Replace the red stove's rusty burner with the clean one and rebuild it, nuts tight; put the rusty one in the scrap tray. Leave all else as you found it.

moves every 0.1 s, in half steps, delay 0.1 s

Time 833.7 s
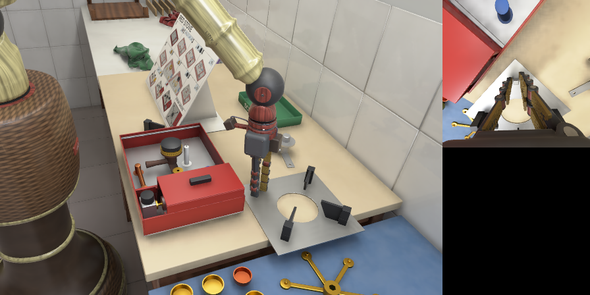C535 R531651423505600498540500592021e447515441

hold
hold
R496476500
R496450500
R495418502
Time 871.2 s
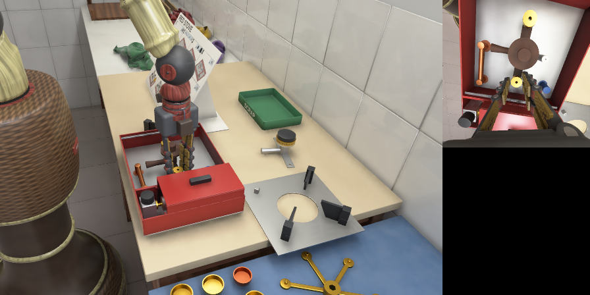C535 R479643427500600500592500539031e419489443

R497496501500624500500
R497496501500622500500
R497498501500622500500
R499496502500624500500
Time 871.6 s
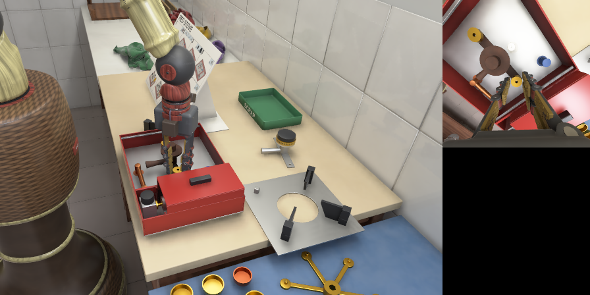C535 R479643427500600500588500453031e419489443

R499496502500624500500
R497496501498622499500
R497498501498622499500
R497498503500596500490
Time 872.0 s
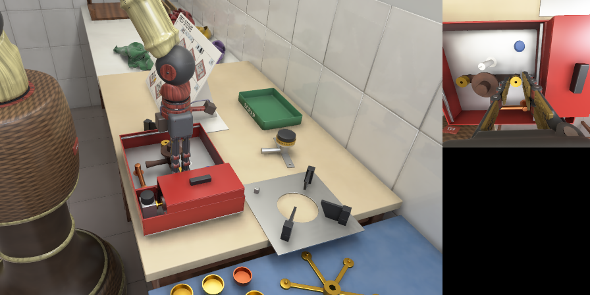C535 R479643427500600500519500402031e419489443

R497496501500550500500
hold
R499496502
hold
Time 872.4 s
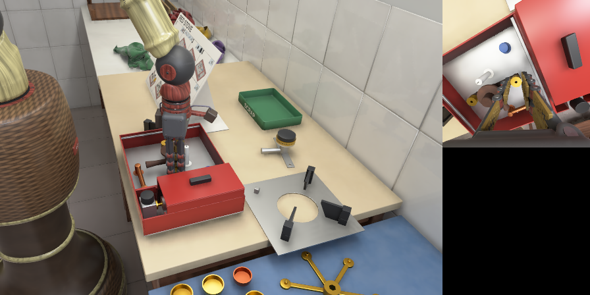C535 R479643428500600500497500400025e419489443

hold
R498496499500474500500
R498496499500426500500
R498496499500390500500
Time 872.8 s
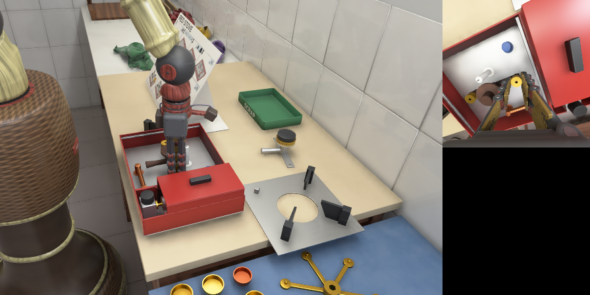C535 R479643428500600500510500401024e419489443

R498496499500378500500
R498496499501376498500
R497496501501376498500
R497496501500376500500
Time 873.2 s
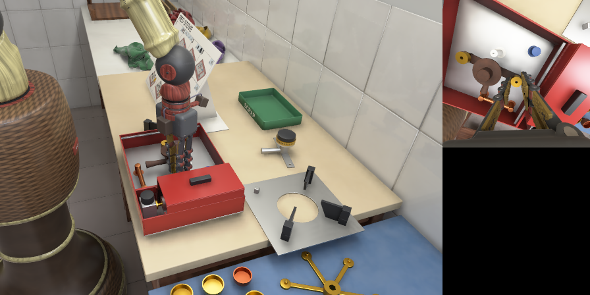C535 R479643427500600500583500444024e419489443

R497496501500376500500
R497496501500378500500
R497496501500378500500
R497496503500376500500
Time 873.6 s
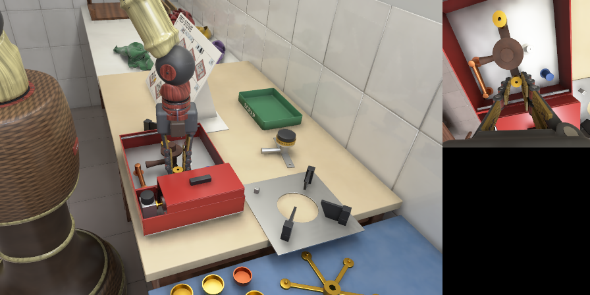C535 R479643427500600500592500540024e419489443

R497496503500376500500
R495496502500376500500
R495496502500376500500
R495496502500376500500
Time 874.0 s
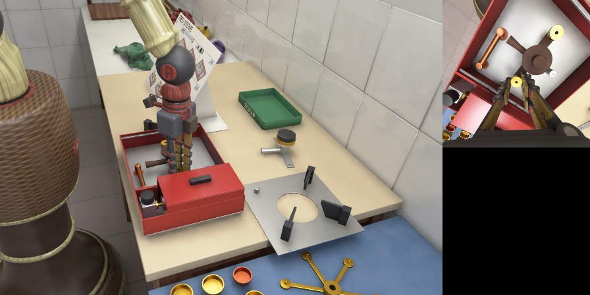C535 R480643427500600500526500596024e419489443

R495496502500376500500
R496496500500378500500
R496496500499378502500
R494496499499376502500
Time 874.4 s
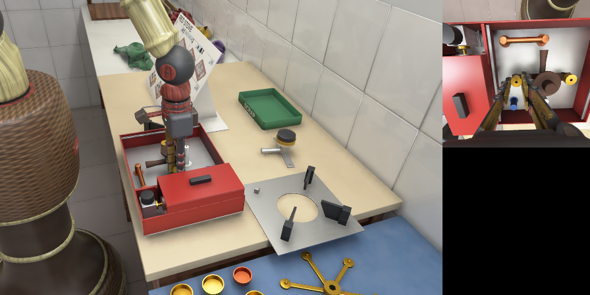C535 R480643428500600500442500581024e419489443

R494496499500376500500
R494496499500376500500
R494496499498376499500
R496496498498376499500
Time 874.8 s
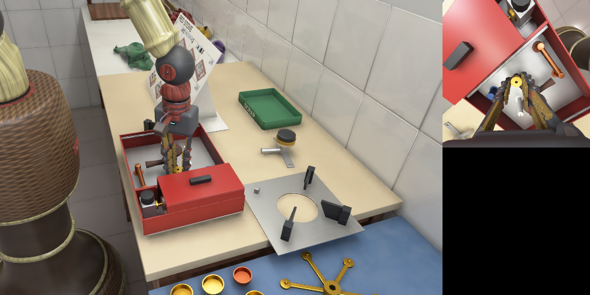C535 R479643428500600501400500506024e419489443

R496496498497376501500
R496496498498376499500
R496496498498376499500
R496496498500404500500
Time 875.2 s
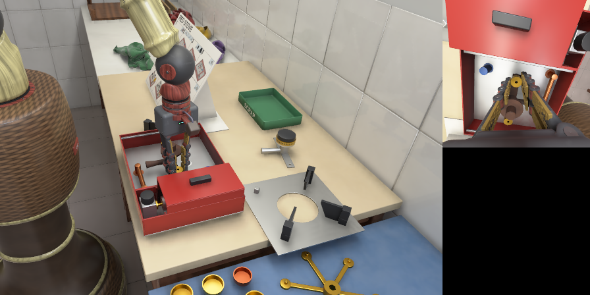C535 R479643428500600500433500426024e419489443

R496496498500450500500
hold
hold
hold
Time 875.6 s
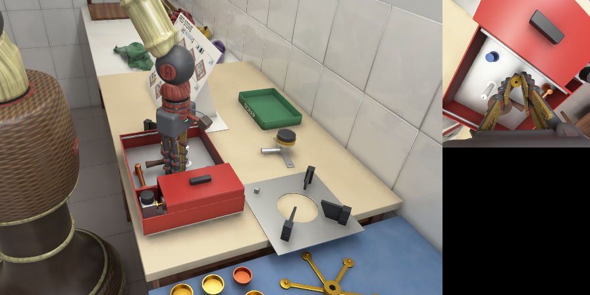C535 R479643428500600501451500413024e419489443

R497496501500500500500
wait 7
R497496501500500500510
R498496499500500500506
R498496499498502499500
hold
hold
R498494499
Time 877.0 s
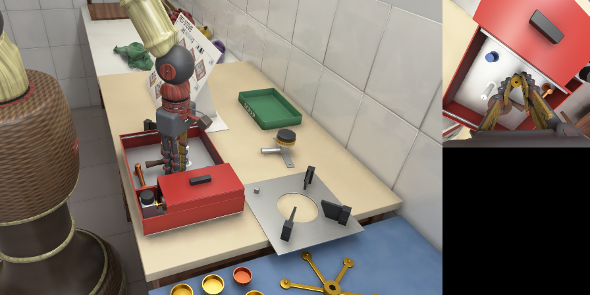C535 R479643428500600500451500413030e419489444

R498496499500512500500
R497496501500554500500
R497498501500596500500
R499496502500618500500
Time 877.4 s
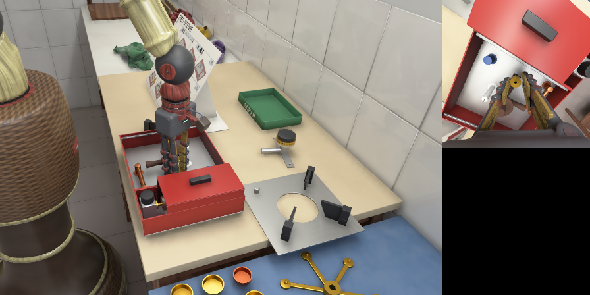C535 R479643427500600500430500428030e419489444

R497496501500624500500
R497496501500624500500
R497498501500624500500
R499498502500624500500
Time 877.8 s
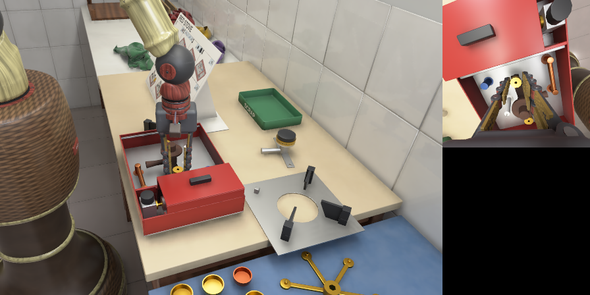C535 R479643427500600500400500509030e419489443

R499496502500622500500
R497496501500622500500
R497496501500624500500
R497498501500624500500
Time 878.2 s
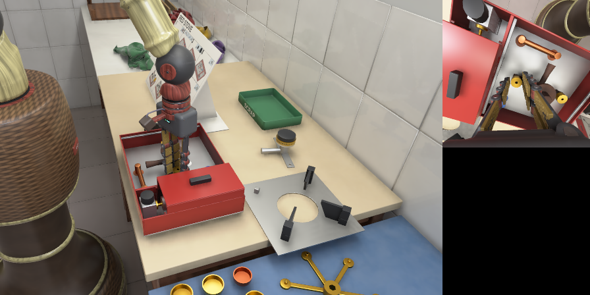C535 R479643427500600500444500583030e419489443

R497496501500612500491
R497496501500568500500
R497496501500524500500
hold
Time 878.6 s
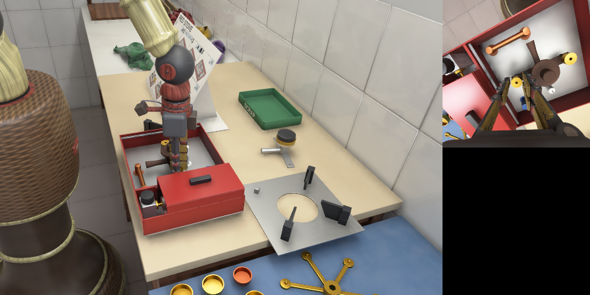C535 R479643427500600500504500600030e419489443

R499496502500500500500
hold
hold
hold
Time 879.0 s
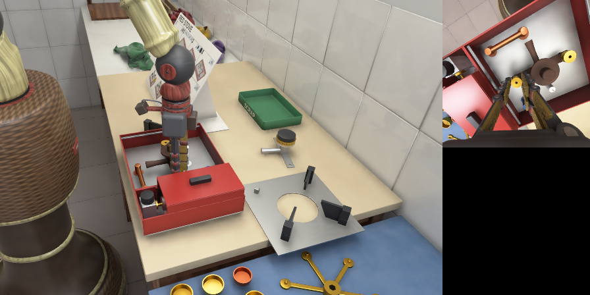C535 R479643427500600500504500600025e419489443

R497496501500490500495
R497496501500446500500
R497496501500402500500
R497496501500380500500
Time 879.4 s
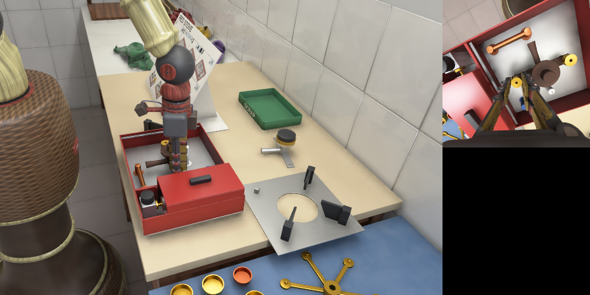C535 R479643427500600500479500598025e419489443

R497496501500378500500
R497496503500378500500
R497496503500376500500
R497496503500376500500
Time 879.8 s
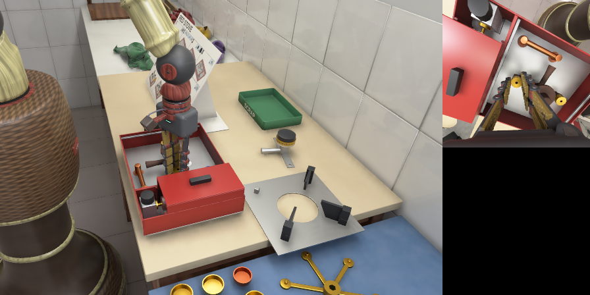C535 R479643427500600500411500546025e419489444

R497496503500376500500
R495496502500376500500
R495496502500378500500
R495496502500378500500
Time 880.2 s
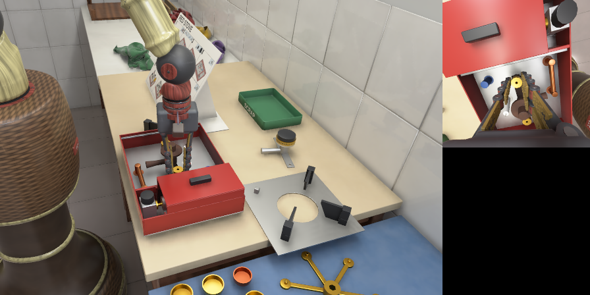C535 R480643427500600500408500460025e419489444

R496496500500388500500
R496494500502430501500
hold
R496494500
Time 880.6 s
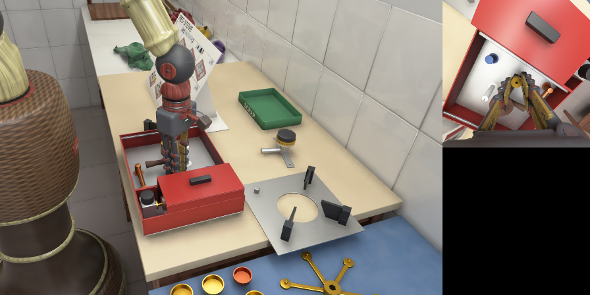C535 R480642428500600500451500413025e419489443

hold
hold
R496494500
R493478501
R489464500497506501500
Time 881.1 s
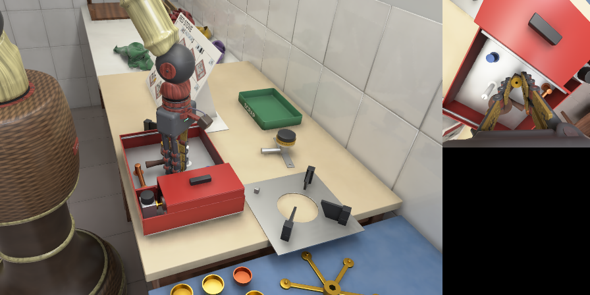C535 R480642427500600501451501413025e418488443

R486466498499534502500
R487480499500568500500
R486492498500594500500
R485496495500606500500
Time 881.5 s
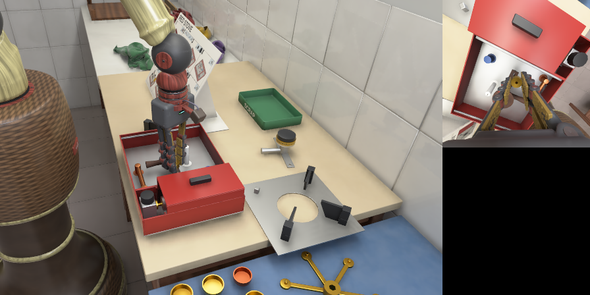C535 R477637427500600500425500434025e414485444

R480496496500610500500
R478496495500612500500
R477498497500612500500
R480498496499612502500
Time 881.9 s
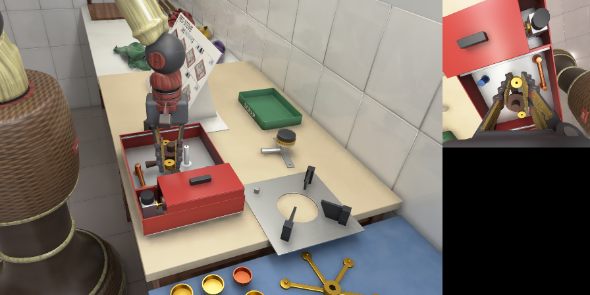C535 R473637426500600500400500507025e412484444

R482500496499610502500
R484500497500608500500
R486502498500600500500
R487506499500586500500
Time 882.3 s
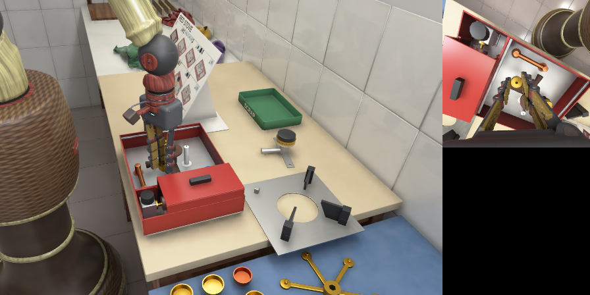C535 R470638425500600500435500576025e411483443

R487522499500552500500
R487538499500520500500
R492544499
R494538499
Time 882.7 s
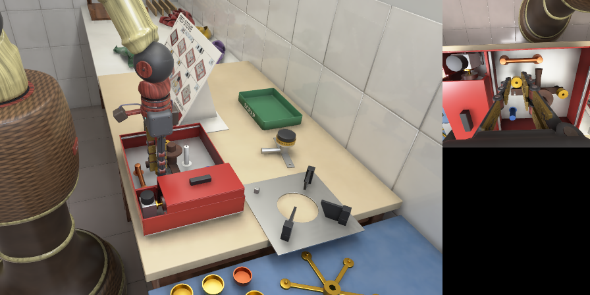C535 R468644424499600501462499592025e415487441

R497520501
hold
R497498501498500499500
hold
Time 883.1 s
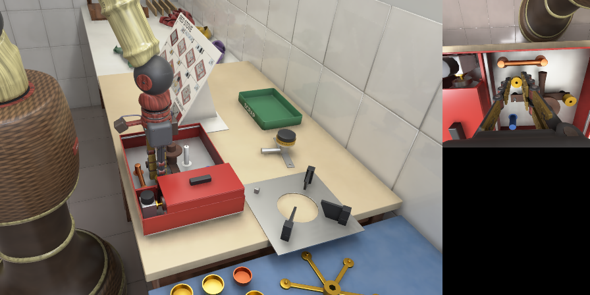C535 R468648424500600500462500592025e416489441

hold
R497498501500500500510
hold
hold
hold
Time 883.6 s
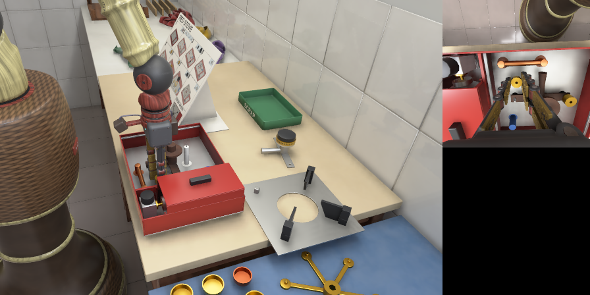C535 R468648424500600500462500592025e416489441

R497496501
hold
hold
hold
R499476502
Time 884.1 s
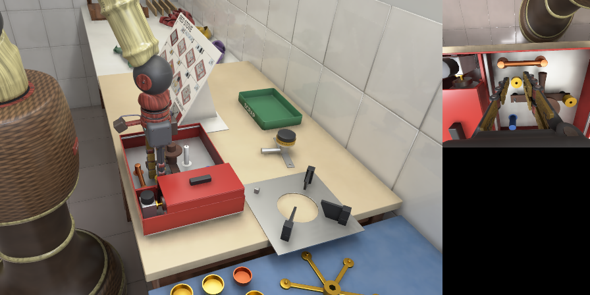C535 R468648424500600500462500592035e416489441

R499452502
R498424504
R497412507500506500497
R497424516500532500500
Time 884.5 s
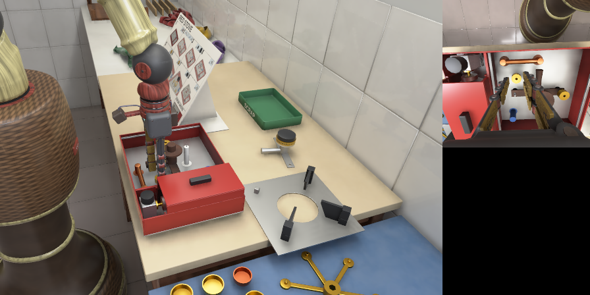C535 R468637425500600500462500593035e408481444

R499450526500564500500
R499474532502588501500
R499486532502600501500
R497492531502606501500
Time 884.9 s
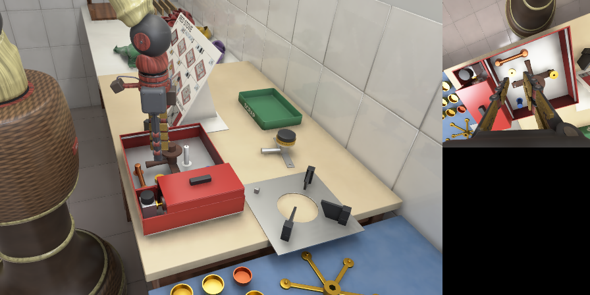C535 R468628430500600500510500600032e404477448

R497494536500606500500
R496496538500606500500
R496496538500606500500
R496498538502608501500
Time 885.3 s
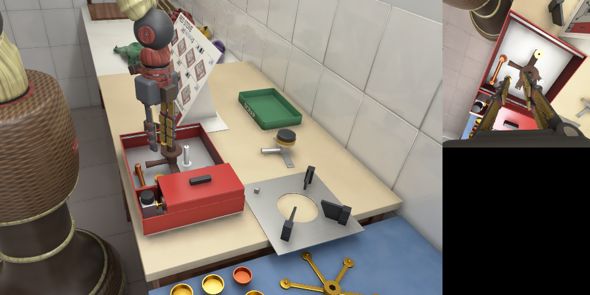C535 R468628437500600499576500565032e403476451

R498498539502608501500
R497498536501606498500
R497496536501606498500
R496496538500608500500
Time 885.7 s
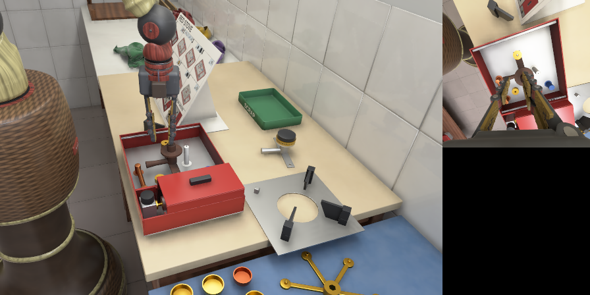C535 R467628445500600500600500494032e403476455

R498496539500608500500
R499498537500606500500
R498498534501604498500
R496502529501600498500
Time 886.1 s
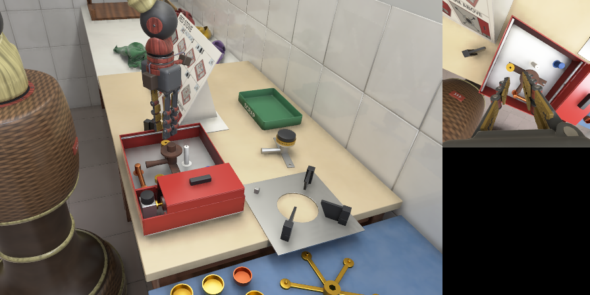C535 R467628453500600499567500426032e403476458

R497508523503590499500
R496518518502556501500
R499526513500522500500
R499518506
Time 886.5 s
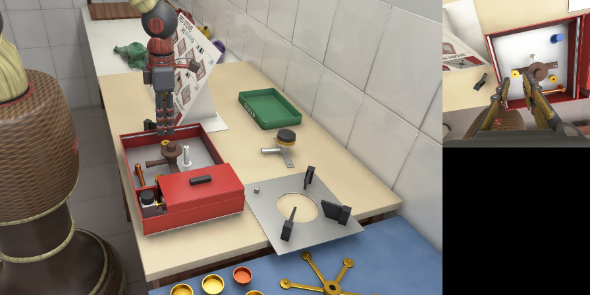C535 R467631457499600500521500402032e405478460

hold
hold
R496496498
hold
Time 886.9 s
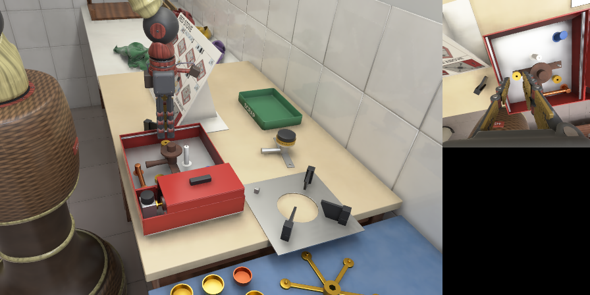C535 R467633458500600500521500402032e406478460

hold
hold
R499498497
hold
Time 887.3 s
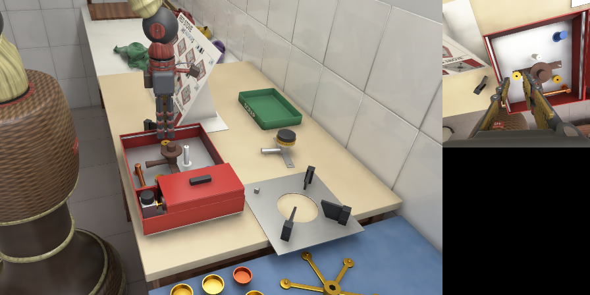C535 R467633458500600500521500402032e406478460

hold
hold
R498510499
R497526497
R497540497
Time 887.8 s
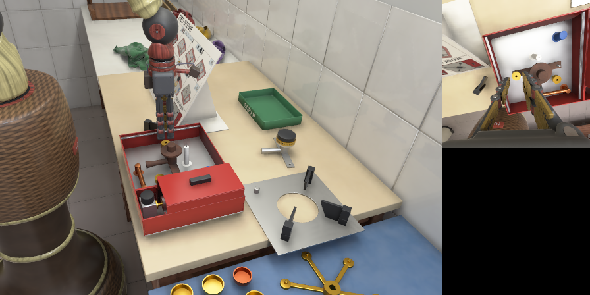C535 R467634458500600500521500402032e406479460

R499542497
R496536498
R496524498
R496512498
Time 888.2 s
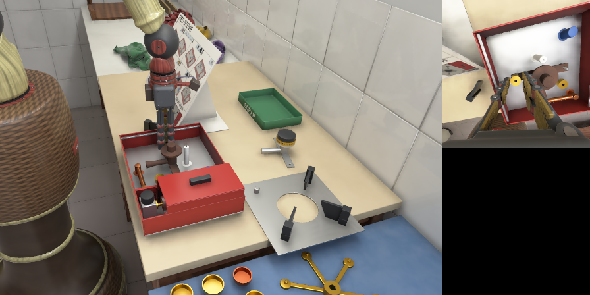C535 R467643457500600500521500402031e413484459

hold
hold
R498496499500500500485
hold
hold
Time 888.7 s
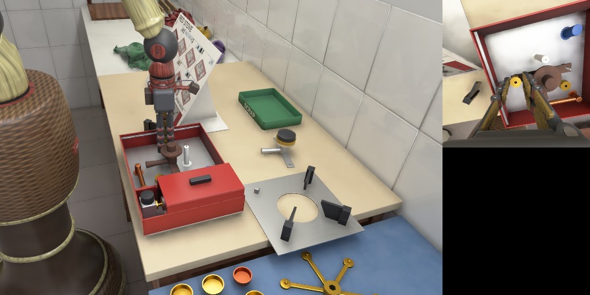C535 R467644457500600500521500402032e413484459

hold
hold
hold
hold
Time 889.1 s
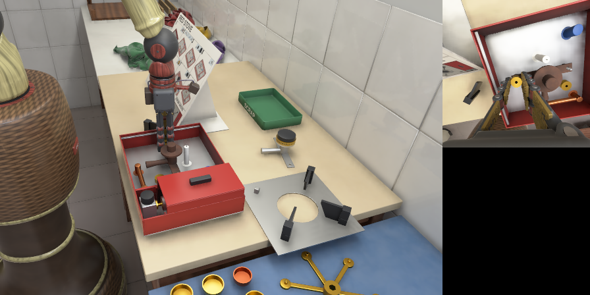C535 R467644458500600500521500402025e413485459

hold
hold
hold
R499496497500450500500
R499496497500402500500
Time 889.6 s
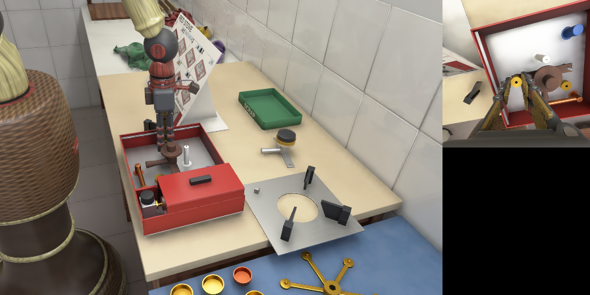C535 R467644458500600500524500403024e414485459

R499496497500378500500
R499496497500376500490
R499496497501374498500
R499496497500374500500
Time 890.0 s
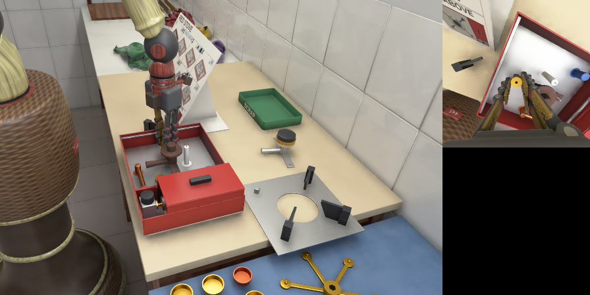C535 R467644458500600500589500454024e413484459

R499496497500376500500
R499496497500376500500
R499496497500378500500
R499496497500376500500
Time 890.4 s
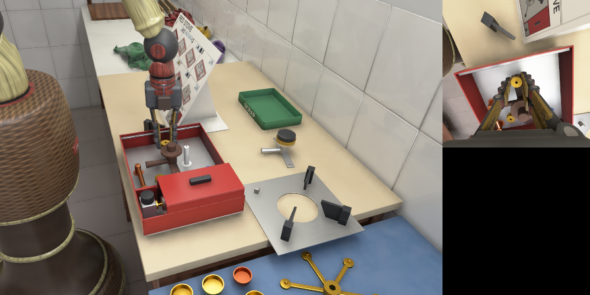C535 R467644457500600500591500541024e413484459

R498496499500376500500
R496496498500376500500
R496496498500378500500
R496496498500378500500
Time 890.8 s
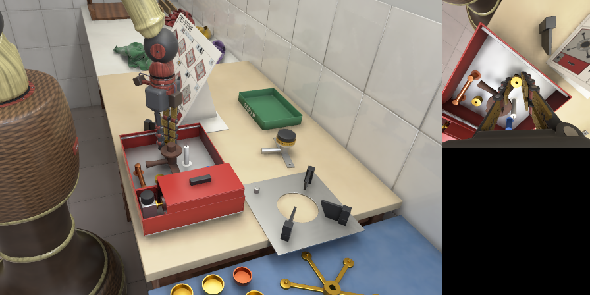C535 R467644457500600500525500597024e413484459

R496496498500376500500
R496496498500376500500
R496496498499376502500
R497496497499376502500
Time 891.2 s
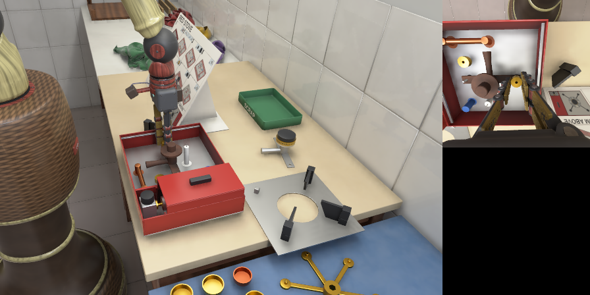C535 R467644458500600500441500581024e413484459

R497496497500376500500
R497496497500376500500
R497496497498376499500
R497496497498376499500
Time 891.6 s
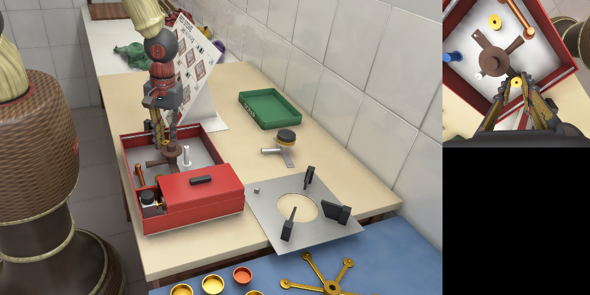C535 R467644458500600501400500504024e413484459

R497496497498376499500
R497496497500378500500
R497496497500378500500
R498496495500384500500
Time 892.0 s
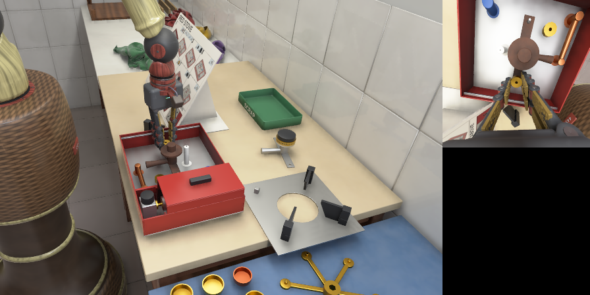C535 R467644458500600500434500425024e414484459

R498496495500424500500
hold
hold
hold
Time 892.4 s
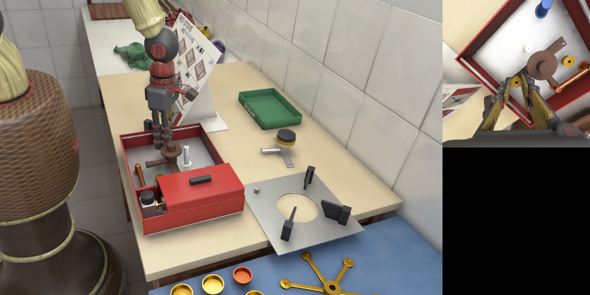C535 R467644458499600500472500404024e414484459

R499498497500500500500
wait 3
R498498499500500500500
hold
hold
